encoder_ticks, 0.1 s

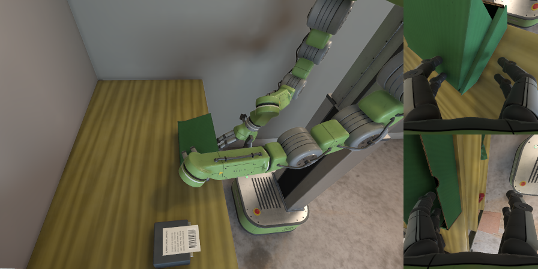R joints -44 -23 46 87 127 117 2, 405 37 852, 34 0 -94, -94 0 -34, 126, tips 18 -73 147, 18 74 147, -18 74 147, -18 -73 148. L joints 6 16 42 35 76 -124 -28, 573 117 861, -8 -55 -83, -38 79 -49, 102, tips 19 58 147, 18 -60 146, -18 -58 147, -18 58 146. Torso joints 730. Base. Camera 640 532 1546, -12 -64 -76, -99 11 7
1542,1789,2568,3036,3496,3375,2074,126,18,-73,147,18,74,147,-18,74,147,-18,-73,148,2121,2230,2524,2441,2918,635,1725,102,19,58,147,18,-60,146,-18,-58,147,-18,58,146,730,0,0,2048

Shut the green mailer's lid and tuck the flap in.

1536,1775,2578,3047,3486,3389,2070,126,18,-75,147,18,74,147,-18,74,147,-18,-76,147,2119,2225,2524,2444,2915,634,1722,87,19,58,147,18,-52,148,-18,-58,146,-18,58,146,730,0,0,2048
